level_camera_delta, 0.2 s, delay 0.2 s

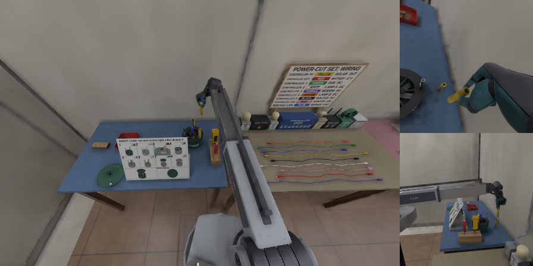R 10 639 804, 6 100 -5, -71 8 70, 0, tips 15 34 122, 16 63 122, 7 34 79, -8 30 71, -17 31 63. Base. Camera 893, 0 77 64, 100 0 0

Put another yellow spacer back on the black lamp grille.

R448449445494500494501t500504499i500497499m500500500r500500499l501500501 B500500500
